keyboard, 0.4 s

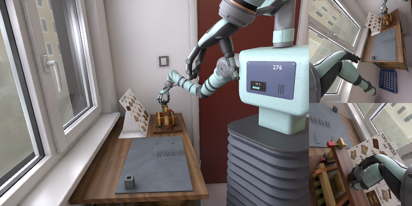R 46 370 1349, 1 100 0, -88 1 -48, 47, tips 13 10 105, 18 69 105, 3 69 105. L 123 63 418, 0 100 0, 72 0 -70, 81, tips 13 10 103, 18 -89 104, 3 -90 105. Base. Camera 557, -2 27 96, 100 8 0

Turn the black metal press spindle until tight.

R> d1 r1 w1 q36
